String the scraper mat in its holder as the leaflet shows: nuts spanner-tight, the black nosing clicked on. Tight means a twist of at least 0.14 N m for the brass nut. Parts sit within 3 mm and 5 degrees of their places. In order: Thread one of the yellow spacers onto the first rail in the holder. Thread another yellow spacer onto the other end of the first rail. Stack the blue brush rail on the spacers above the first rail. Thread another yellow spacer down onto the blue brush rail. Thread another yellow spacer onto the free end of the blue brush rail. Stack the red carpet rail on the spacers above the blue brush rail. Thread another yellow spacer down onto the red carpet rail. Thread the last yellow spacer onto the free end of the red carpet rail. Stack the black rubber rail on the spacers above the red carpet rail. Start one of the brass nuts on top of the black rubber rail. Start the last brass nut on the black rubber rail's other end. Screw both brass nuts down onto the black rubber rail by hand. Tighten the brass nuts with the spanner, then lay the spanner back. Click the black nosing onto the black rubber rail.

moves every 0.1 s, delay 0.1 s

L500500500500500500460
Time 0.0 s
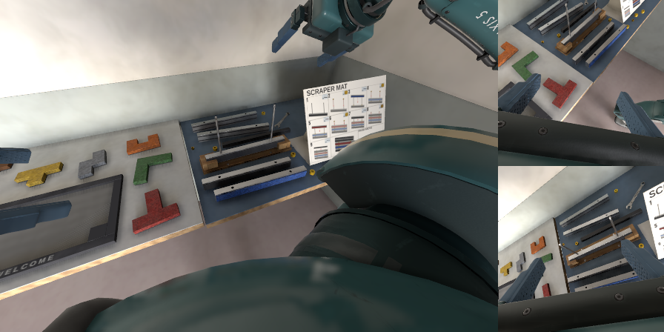C545 R526529363461564567592529525110e610528302 L433547288536566566578518440110e385568212

R498504500499499499500 L498504498499499500460
R494511501499498497500 L494510494498496500460
R487521503498497495500 L488518487496493500460
R482529504496496493500 L482526482494491500460
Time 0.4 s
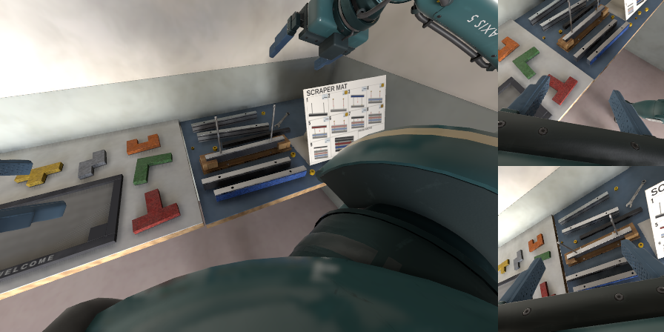C545 R524533364462566565593526527110e609527304 L430552285532568566581516444078e384570207

R478536504495495492500 L478532478493489500460
R476540505496495491500 L476535476492488500500
R476541505496495491500 L476535475492488500500
R476541505496495491500 L476536474492489499500
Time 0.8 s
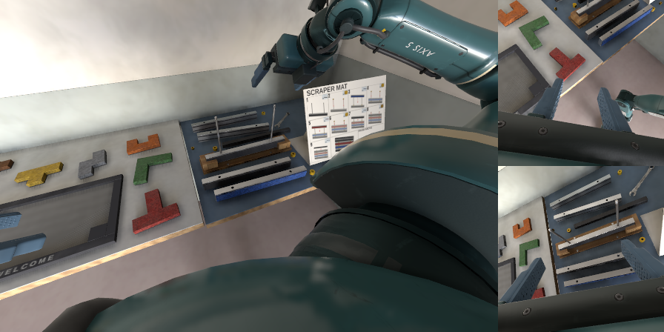C545 R514550366467575557593516533110e602530317 L420566275522575563590510457042e385574188

R476541506496495491500 L477537474493490499500
R476541506496496491500 L477537475493490499500
R477539505497496492500 L478537475493490499500e514497456
R479536505497497492500 L480538475493490499500
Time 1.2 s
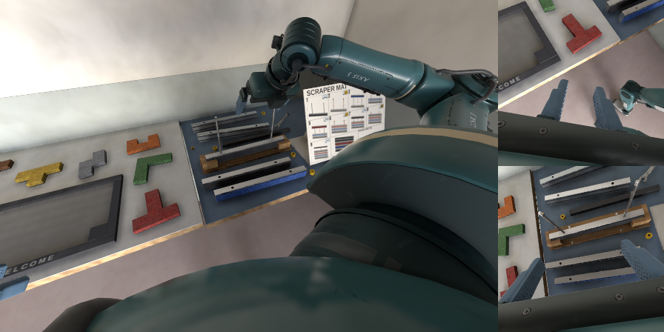C545 R503568368473582551592506539110e590541330 L411582264514581557595505470038e391573167

R483528504498497493500 L482537476494491499500
R488520502498498496500 L484535478495493499500
R494511501499499498500 L488529483496494499500
R498504500 L492521488497496499500
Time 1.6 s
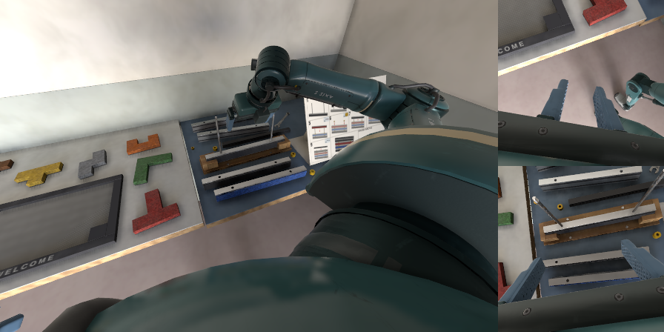C545 R498577369478585547591500542110e583548335 L404597254509584553598501481038e397569153

L496511493
L499504497499499500500
hold
hold
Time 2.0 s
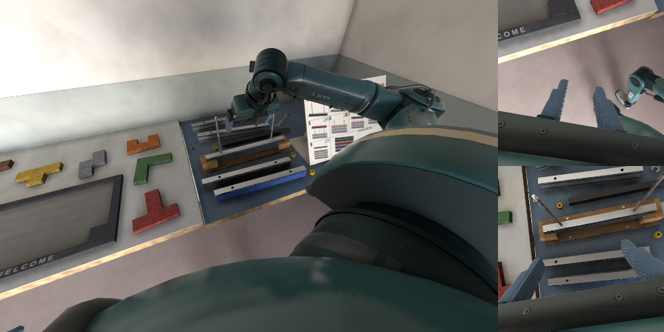C545 R498577369478585547591500542110e583548335 L403600253509585552599500483038e398568151

hold
R500497500e500495500 L500497500
R500490500e500488500 L500491500e500491500
R500482500e500482500 L500482500e500483500
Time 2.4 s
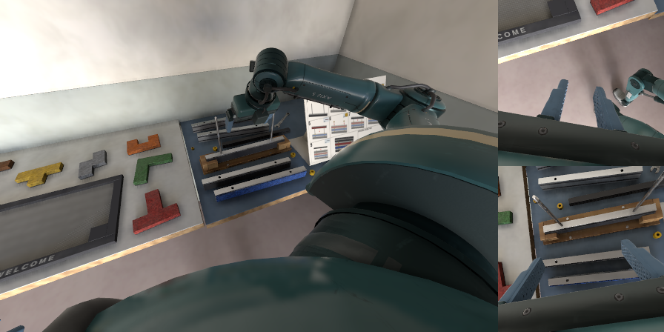C545 R498577369478585548591500542110e583547335 L403600253509585551599500483038e398568151

R500477500e499478500 L500476500e500478500
R500475500e499476501 L500475500e500476500
R500477500e500477500 L500477500e500477499
R500483500e501478500 L500482500e501479499
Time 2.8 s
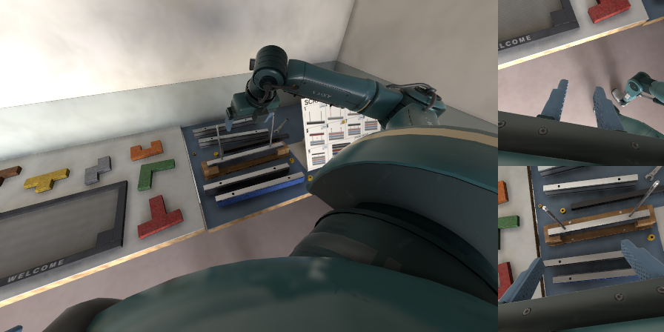C545 R498576369478585548591500542110e583548335 L403599253509585551599500483038e397569151

R500491500e502487499 L500491500
hold
hold
hold
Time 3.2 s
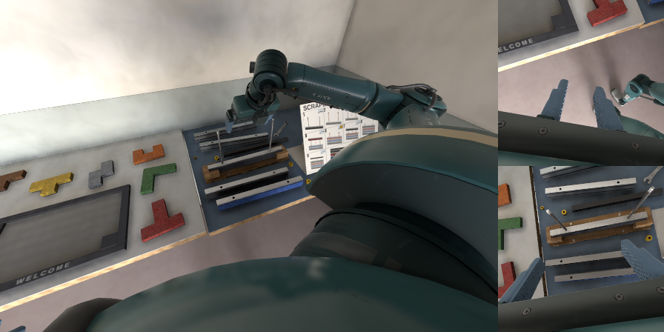C545 R498578369478585547591500542110e583547335 L403600253509585551599500483038e398568151

hold
hold
B501499496
B502495487
B504491475
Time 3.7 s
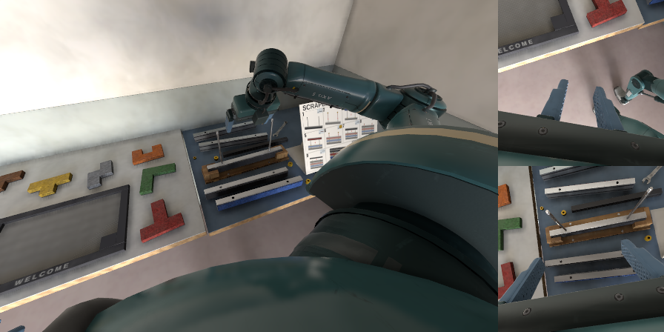C545 R498577369478585548591500542110e583547335 L403600253509585552599500483038e398568151

B506486463
B508483452
B510479443
B511477436
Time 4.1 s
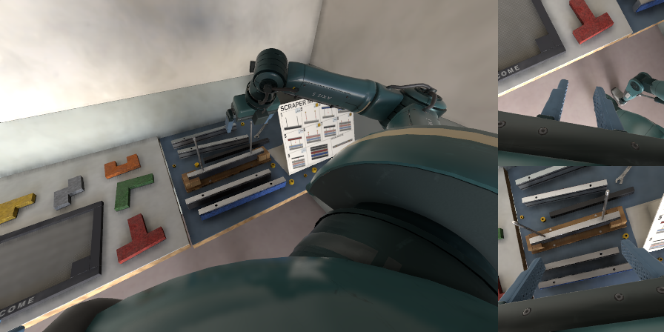C545 R498577369478585548591500542110e583547335 L403600253509585551599500483038e398568151

B511474430
B511473425
B512472422
B512472422
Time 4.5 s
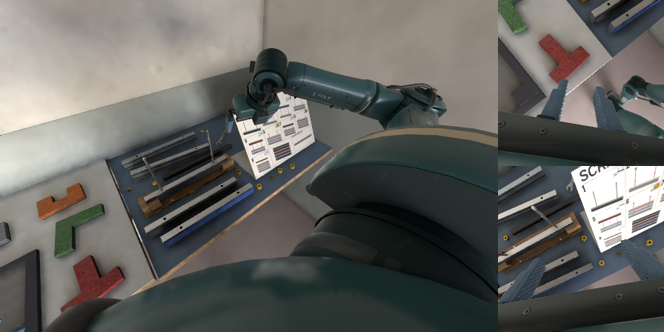C545 R498577369478585548591500542110e579547336 L403600253509585551599500483038e399568146

B512472424
B511473428
B510475433
B509478440
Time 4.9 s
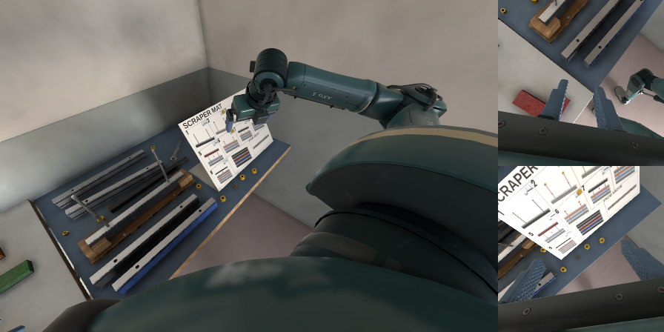C545 R498578369478585547591500542110e583547335 L403600253509585551599500483038e398568151

B508482449
B507486459
B505490470
B503493482
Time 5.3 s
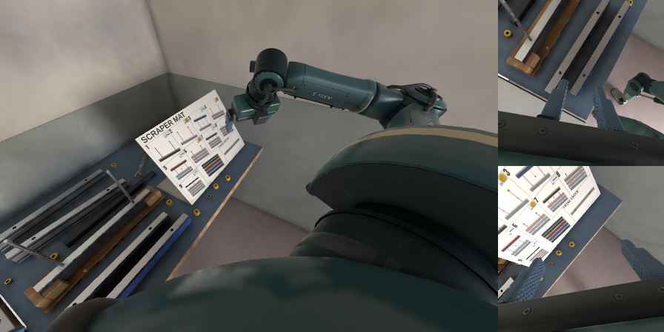C545 R498578369478585547591500542110e581547335 L403600253509585551599500483038e398568149

B502497492
B503499492
B507498483
B511496470
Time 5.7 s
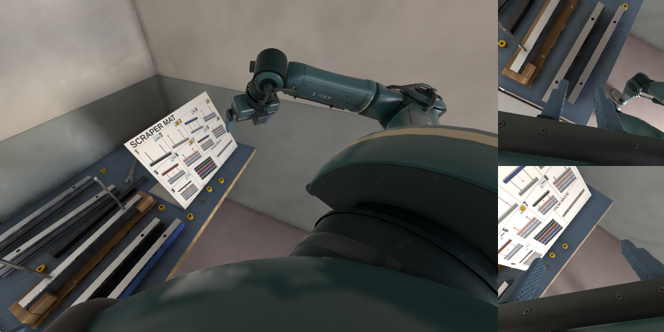C545 R498577369478585548591500542110e582547335 L403600253509585551599500483038e398568150

B516494459
B520492449
B523490440
B525489432
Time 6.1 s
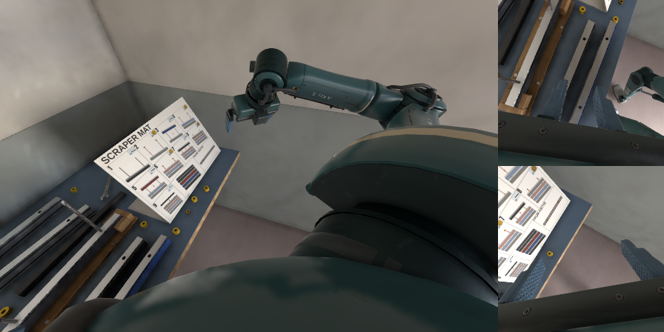C545 R498577369478585548591500542110e583547335 L403600253509585551599500483038e398568151

B526489427
B528488424
B529488423
B529488423
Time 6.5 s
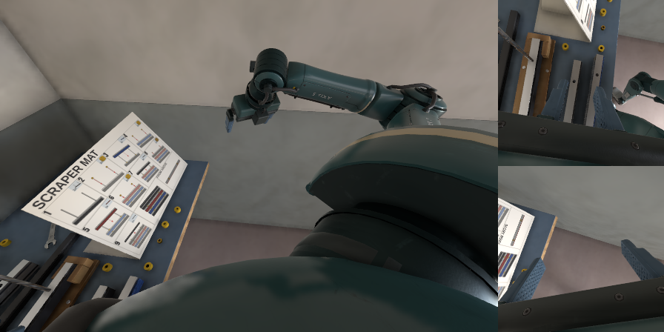C545 R498577369478585548591500542110e583547335 L403600253509585551599500483038e398568151

B527488425
B526488429
B524490435
B521491443
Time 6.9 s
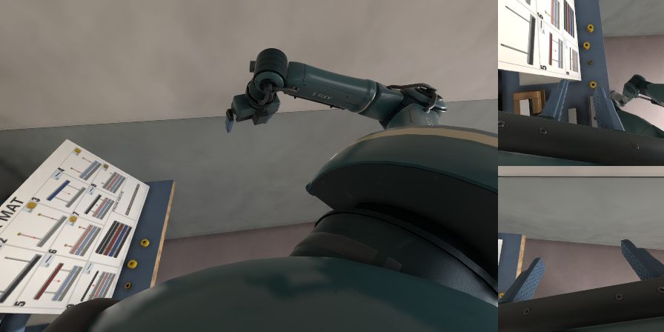C545 R498577369478585547591500542110e581547335 L403600253509585551599500483038e400568147

B518493452
B514495462
B510496473
B505498486
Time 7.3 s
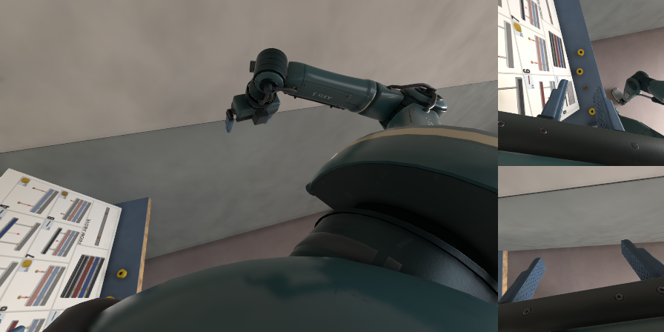C545 R498578369478585547591500542110e582547335 L403600253509585551599500483038e399568149

hold
hold
hold
hold
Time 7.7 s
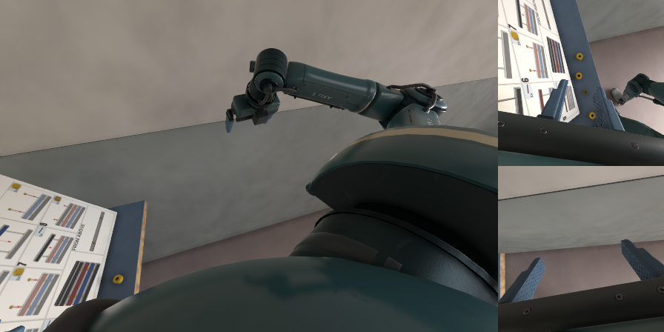C545 R498577369478585548591500542110e583547335 L403600253509585551599500483038e398568151

hold
hold
L495493498500497500500
L490485496501493500500
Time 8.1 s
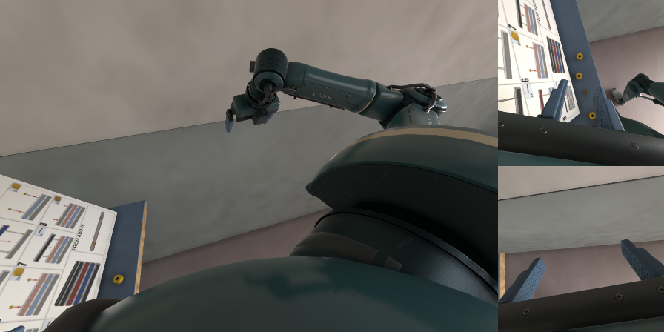C545 R498577369478585548591500542110e583547335 L403600253509585551599500483038e398568151

L483476493502489500500
L476470491502486500500
L470468489502484500500
L466468488502482500500
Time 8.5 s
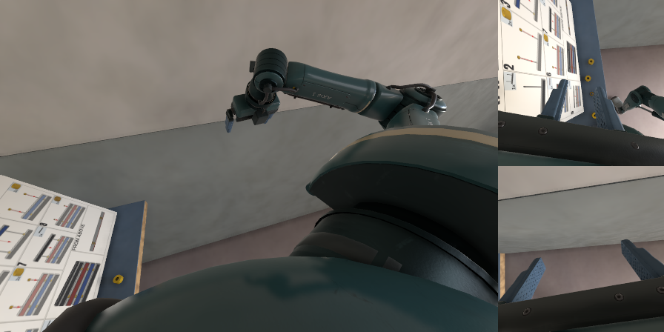C545 R498577369478585547591500542110e583547335 L392587249497584554600500505038e398562147

L463471487502482500500
L461475487502482500500
L458480487502482500500
L455483487502482501500
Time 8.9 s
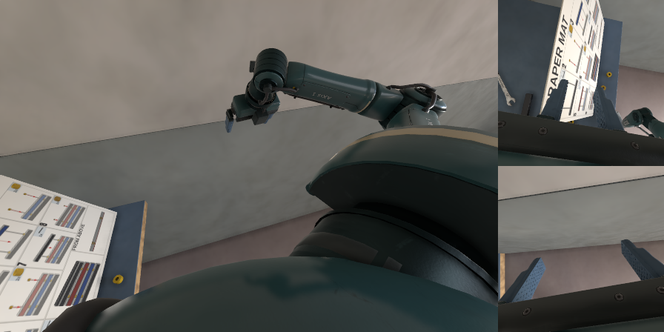C545 R498577369478585547591500542110e583547335 L375576243482582554595499532038e398562146

L451488486502482501500
L449493485502482501500
L447499485502483502500
L447504485502484502500
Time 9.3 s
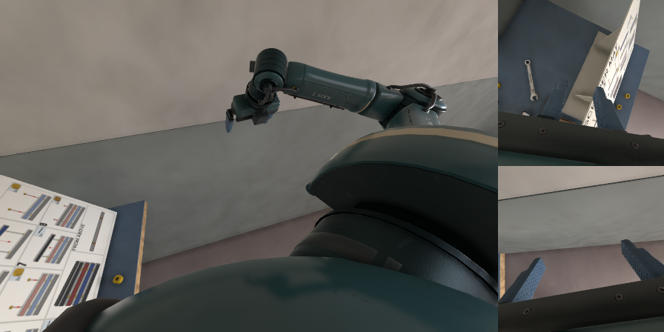C545 R498577369478585547591500542110e583547335 L356573237469581550585499553038e398561147

L448509485501484502500
L449512485501484502500
L451516484501485502500
L453520483501486501500
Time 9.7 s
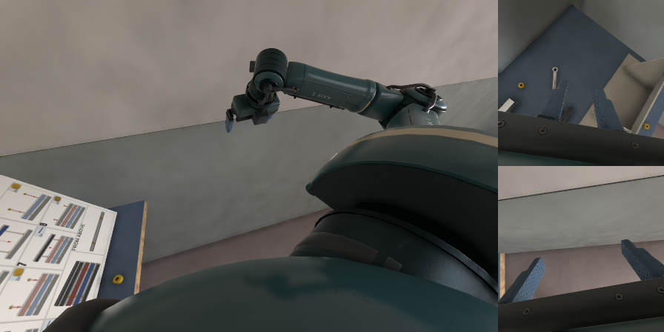C545 R498577369478585547591500542110e583547335 L331578230455579542568500573038e396558147

L455524483501486501500
L457527482501486502500
L461532480501487502500
L465536479501487502500
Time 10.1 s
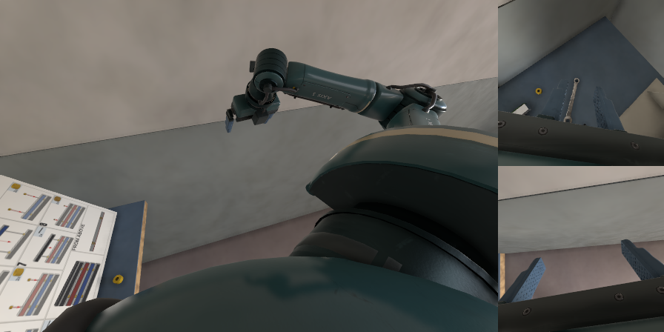C545 R498577369478585547591500542110e583547335 L313589221446577533552500585038e394558150

L470540478501487502500
L475542477501488502500
L481545477500489501500
L485546477500490501500
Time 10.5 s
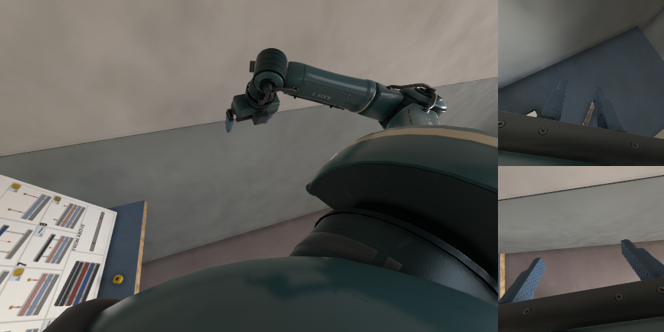C545 R498577369478585547591500542110e583547335 L302607211439576523536500593038e395566153

L489547478500491501500
L492548478500491501500
L494547481500493501500
L495543485500494501500
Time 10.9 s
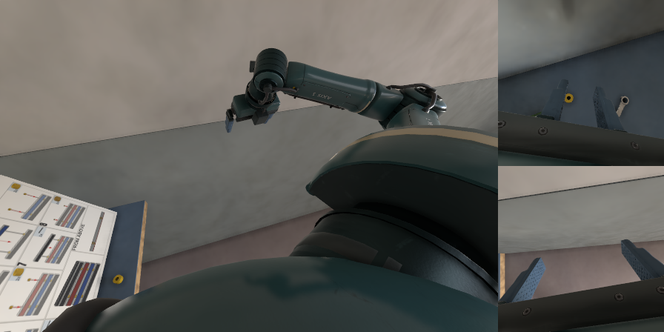C545 R498577369478585547591500542110e583547335 L298628202436575516524500597038e398575156

L496532491
L497522496500498501500
L498510498
hold
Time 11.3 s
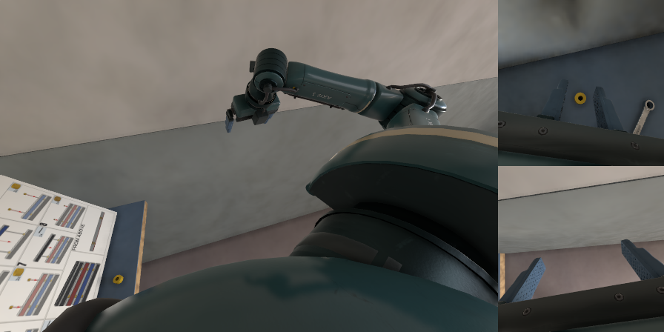C545 R498577369478585547591500542110e583547335 L297638200434574514521500598038e398579160

hold
L500500500
L500502500
L500510502
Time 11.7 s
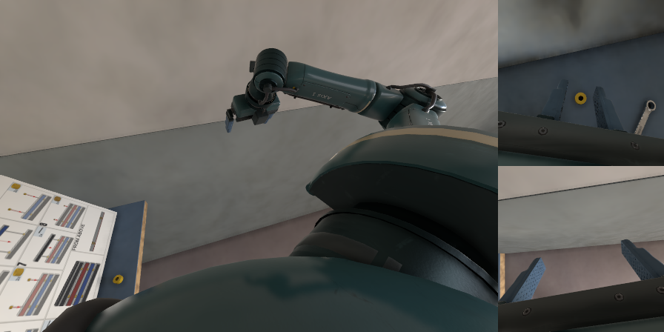C545 R498577369478585547591500542110e583547335 L297638200434574514521500598038e398580160

L500518503
L500523504
L499523503
L498519502
